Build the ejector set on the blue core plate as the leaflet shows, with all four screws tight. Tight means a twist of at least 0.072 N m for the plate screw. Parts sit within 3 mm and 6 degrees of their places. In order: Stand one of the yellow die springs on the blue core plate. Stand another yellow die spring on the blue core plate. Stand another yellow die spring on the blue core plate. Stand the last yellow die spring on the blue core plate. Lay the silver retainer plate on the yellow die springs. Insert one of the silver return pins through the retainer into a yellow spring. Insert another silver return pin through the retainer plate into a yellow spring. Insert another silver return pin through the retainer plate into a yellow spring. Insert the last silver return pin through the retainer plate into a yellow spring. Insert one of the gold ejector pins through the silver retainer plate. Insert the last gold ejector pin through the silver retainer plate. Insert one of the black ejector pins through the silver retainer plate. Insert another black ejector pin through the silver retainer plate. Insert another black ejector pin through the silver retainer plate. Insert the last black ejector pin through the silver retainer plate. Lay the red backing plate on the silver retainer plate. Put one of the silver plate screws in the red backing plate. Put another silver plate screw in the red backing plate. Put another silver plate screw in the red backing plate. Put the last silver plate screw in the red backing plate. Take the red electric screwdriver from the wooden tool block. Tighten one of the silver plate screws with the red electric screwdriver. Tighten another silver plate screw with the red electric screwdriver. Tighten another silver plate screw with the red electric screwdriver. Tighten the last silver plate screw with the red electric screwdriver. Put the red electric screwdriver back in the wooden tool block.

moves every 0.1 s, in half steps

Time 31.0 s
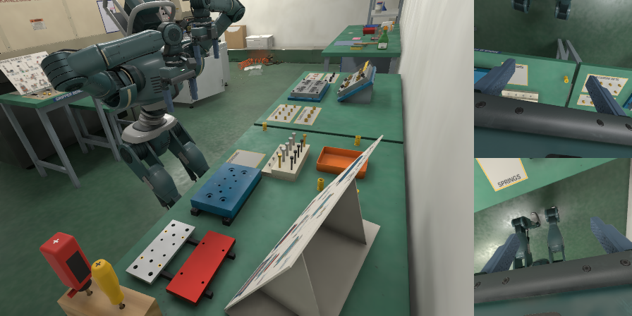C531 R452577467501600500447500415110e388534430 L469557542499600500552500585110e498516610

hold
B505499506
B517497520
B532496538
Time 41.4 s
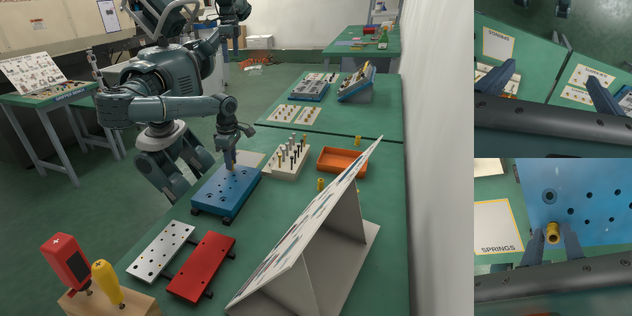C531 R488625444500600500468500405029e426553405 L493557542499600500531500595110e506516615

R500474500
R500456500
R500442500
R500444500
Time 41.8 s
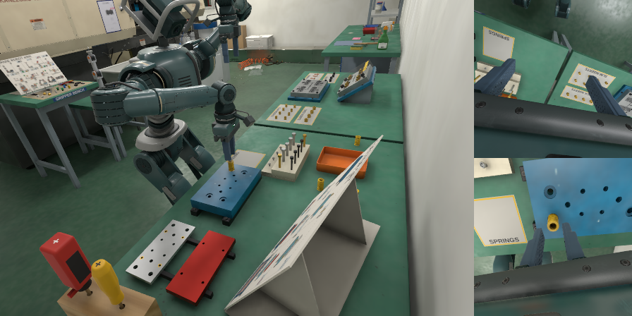C531 R488615444501600500468500405029e424551405 L493557542499600500531500595110e506516615

R500458500
R500476500
hold
R500498500
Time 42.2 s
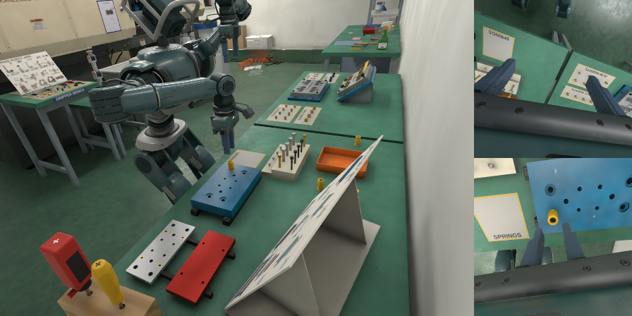C531 R488610444500600500467500405029e423550405 L493557542499600500531500595110e506516615

hold
hold
B499498496
B499492483
B500484467
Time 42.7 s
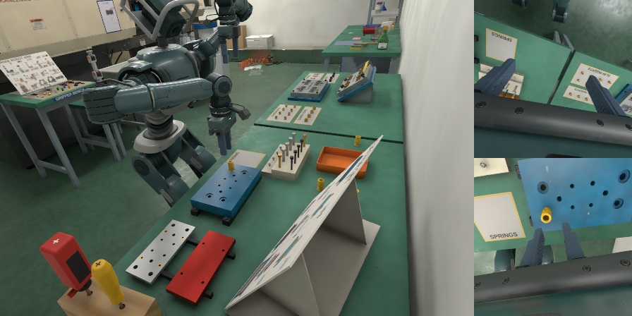C531 R483610440500600499464499407029e420550404 L492557538499600500535500594110e507516612

B499476453
B499472445
B498472443
B499475449
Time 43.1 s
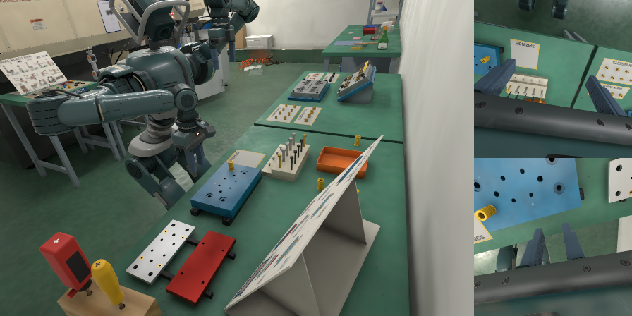C531 R461611419500600500449500414029e394550395 L486557514499600500550500587110e513516587

B499480459
R501500501 B499488475
B501495489
B508496487
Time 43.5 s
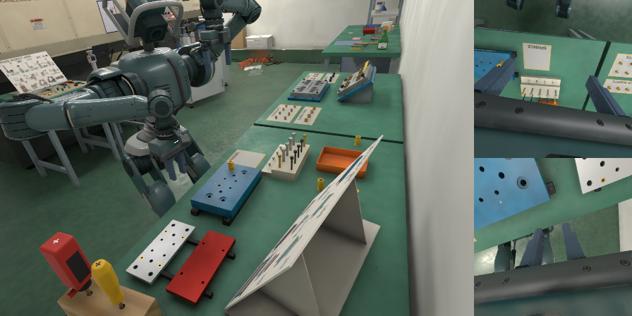C531 R451610412501600500443500418029e379550392 L483557505500600500556500583110e515516573

B518491471
B527483454
B533478444
B535477441
